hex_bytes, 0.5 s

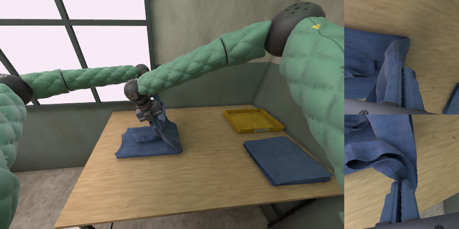R -65 401 464, 39 92 4, 92 -39 9, 3. L -88 401 703, 39 92 4, 92 -39 9, 3. Base. Head 8 35. Camera 634, 0 58 81, 100 0 0

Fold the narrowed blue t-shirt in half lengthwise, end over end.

7F74DF90272C800804F2180B4DA8F772B8007F5F35800800800800800
